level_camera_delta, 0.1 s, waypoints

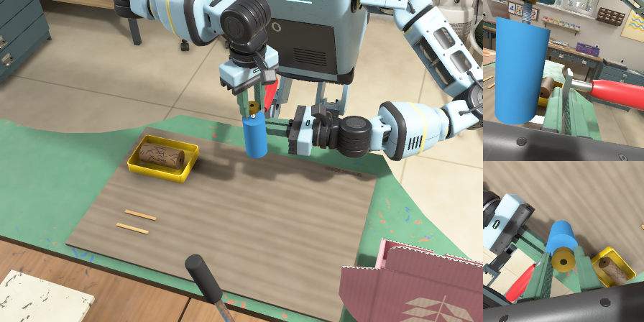R -27 736 863, 0 100 1, -78 1 -62, 29. L -11 839 918, -97 1 26, 26 -3 97, 5. Base. Camera 991, -5 72 69, 100 7 0

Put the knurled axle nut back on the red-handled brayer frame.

R502496501500500500471 L500498500499500500495 B500500500
